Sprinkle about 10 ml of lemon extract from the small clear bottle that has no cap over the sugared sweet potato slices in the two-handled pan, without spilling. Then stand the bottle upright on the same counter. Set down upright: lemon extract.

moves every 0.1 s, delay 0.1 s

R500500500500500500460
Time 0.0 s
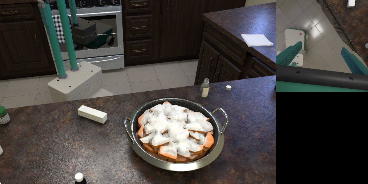C539 R421612493500600500443500418128e508561529

R507501499499500499460
R518504499499501499475
R534508498498501497500
R548512496496502495500
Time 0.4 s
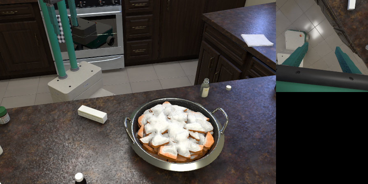C539 R426613493501600499443500418083e511562531

R559514495494503494500
R564515494493503493500e538506533
R565515494492503491500e536504535
R566515493491504490500e533506536
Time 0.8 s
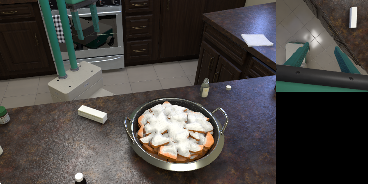C539 R452619490511599489439498421083e526566542

R566515493491505489500e532508538
R566515493490504489500e530508539
R565515493490504489500e529510541
R565515493490505489500e527512543
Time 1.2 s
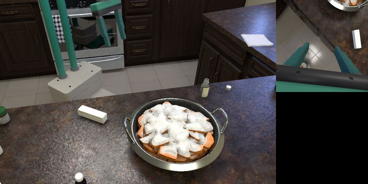C539 R481626487525593474434496425083e541569559

R565515492490505488500e524513544
R565515492490504488500e522515544
R564516492490504489500e520518545
R564517492490504490500e518520545
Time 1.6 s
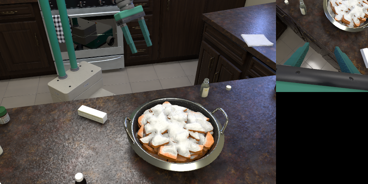C539 R510633484537583459428498431083e552575578

R564518491490504490500e515522543
R563519491491504491500e512523540
R561520490492503492500e509525536
R561522489493503493500e507527531
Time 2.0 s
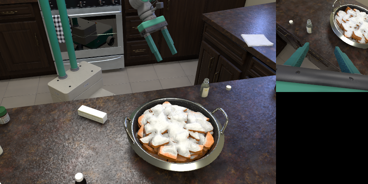C539 R538641480545571446424499435083e558585597

R557526488495502495500e504527523
R552529487497501497500e502525513
R539528487e501522504
R525524490e500517499
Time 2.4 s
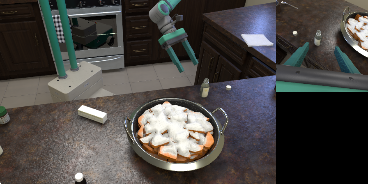C539 R561653475548565441422500438083e561596607

R512515493499500500500e500511497
R504506496
hold
hold
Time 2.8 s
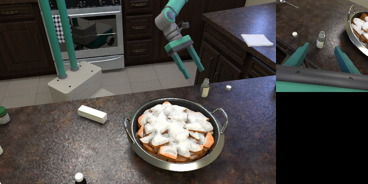C539 R566658472548564440422500438083e561601607

R501500499
R504504496
R508509491
R512515486
R516519482e498511485
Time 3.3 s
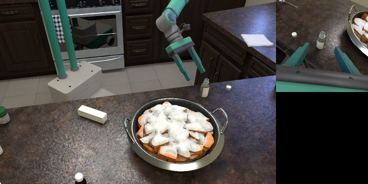C539 R568660470548564440422500438083e560603605

R517522480e497511483
R516521480e497512483
R513517485
R509511490
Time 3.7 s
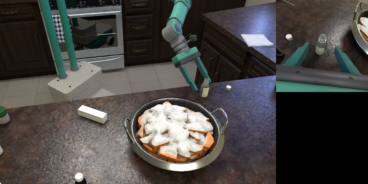C539 R575669462548564440422500438083e559608598

R504506494
hold
R500499500
hold
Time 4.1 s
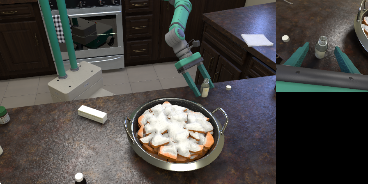C539 R577673459548564440422500438083e559610596

hold
hold
R500500500500500500460
R500500500500500500460
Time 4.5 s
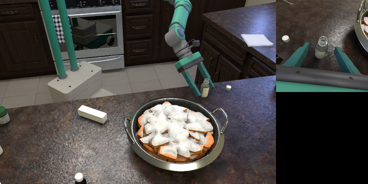C539 R577673459548564440422500438081e559610596

R500500500500500500460
R500500500500500500460
R500500500500500500490
R500500500500500500490
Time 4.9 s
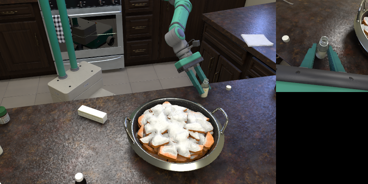C539 R577673459548564440422500438035e559610596

R500500500500500500490
hold
hold
hold
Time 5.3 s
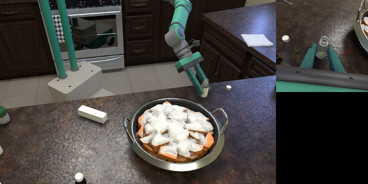C539 R577673459548564440422500438035e559610596

hold
R500491500
R500481499501501499500
R500467498504504496500e501469498
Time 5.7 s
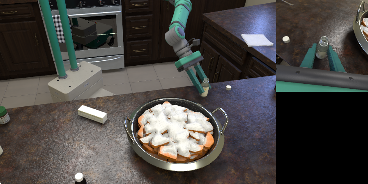C539 R577670459548564440422500438035e559610596

R498458496507509492500e500455496
R496454492509514488500e498449494
R495458488511518485500e495450491
R493465483512520485500e492456487
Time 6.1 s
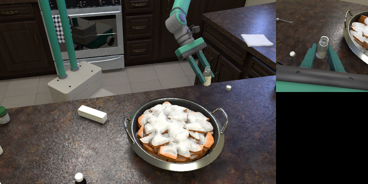C539 R576652456547564439414518452035e559593594

R491472479512521485500e490462484
R489479476511521485500e489469480
R489484474510520484500e488475478
R489488472510521484500
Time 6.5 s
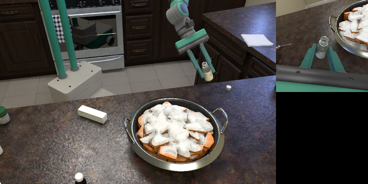C539 R572641447543564436412545486035e555575587

R488492472510521484500
R487494472509521484500
R487496470509521484500e486489474
R487498472509521484500e489498476
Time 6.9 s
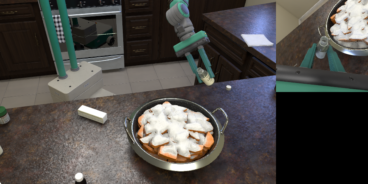C539 R567638434537564433426564521035e550569576

R486500470508521483500e492509477
R485503466508521483500
R484505464508521483500
R483507464507520484500
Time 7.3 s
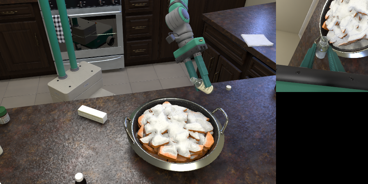C539 R559639418531565430460575552035e543570562

R486509466505517485500e484509470
R490508473503513489500
R494506482502508493500
R498504491
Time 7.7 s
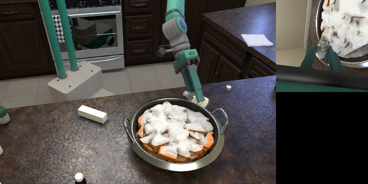C539 R555642407527564428483576562035e537573553

R500501497500501499500
hold
R500499500
R499499500
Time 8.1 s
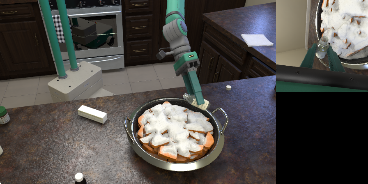C539 R555643405527564428486576563035e536575551

hold
hold
hold
hold
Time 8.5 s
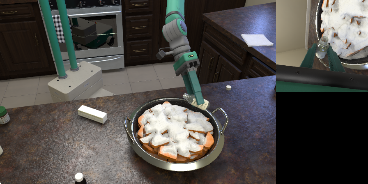C539 R554643405527564428486576563035e536575551

hold
hold
hold
hold
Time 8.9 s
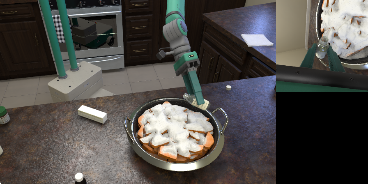C539 R555643405527564428486576563035e537575551

hold
hold
hold
hold
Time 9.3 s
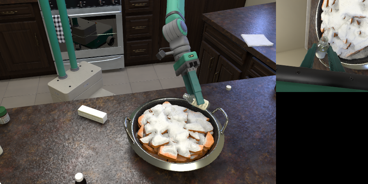C539 R554643405527564428486576563035e537575551

R499499499499503495500
R497498497497505491500
R494498497496506490500
R490498497496506489500
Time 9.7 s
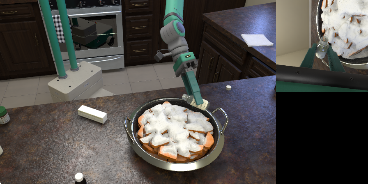C539 R553643404529559424498579561035e537575551

R483498496495506489500
R477498493496505490500e500505498
R475498491498504492500e494501491
R475498488500503495500
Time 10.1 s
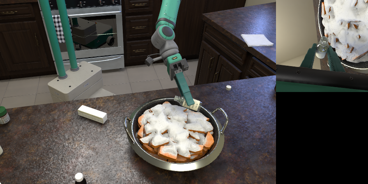C539 R545642402531550419513582556035e538576551

R478499485501502497500
R481500483
R485500481
R488499479500501499500
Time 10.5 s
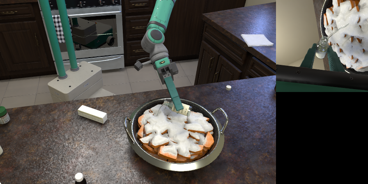C539 R536642395531550419518581556035e532577545

R493499478
R497499478500500499500e482503481
R502499478500500499500
R506499479500501499500
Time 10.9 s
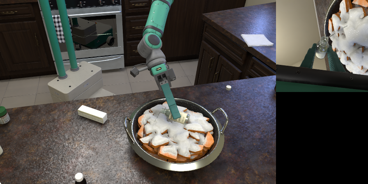C539 R533641385531550419520580557035e525579537

R511499482500501499500
R515499484
R519499487500500499500
R521499489
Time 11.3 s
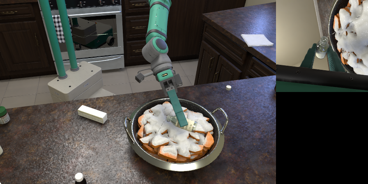C539 R539641377530550419521580557035e519583530

R524499494500500499500
R525499497500501498500
R525500502
R525500505
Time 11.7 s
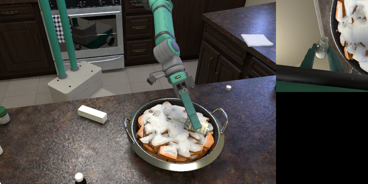C539 R549641375530550419523579557035e517588528

R525498509501500499500e507499506
R523499512501501499500e511496509
R520499516
R517500519500500499500
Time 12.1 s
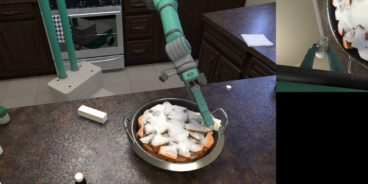C539 R560641380530550419525578557035e520589530

R512499520501500499500
R509500521501501499500
R504499522
R500499522
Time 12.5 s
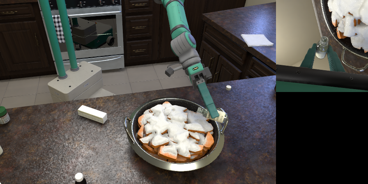C539 R565641388531550419526577558035e528585538

R495500521501501499500e514486519
R491500520e512487518
R486499517e511490516
R484500514e508493513
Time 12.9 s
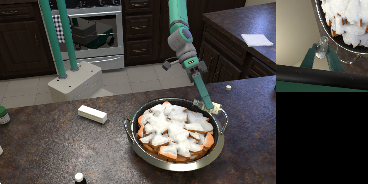C539 R562641398531550419528577558035e535579547

R484501510502500502500
R487503508504499504500
R490504506504497507500
R493503504503496508500
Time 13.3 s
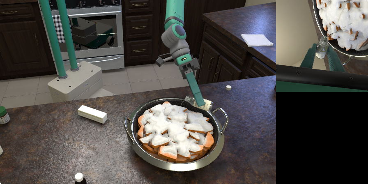C539 R556642402530554421524576561035e537575551

R496502503503495508500
R498501503503495508500
R500501503503495509500
R501501503503495508500
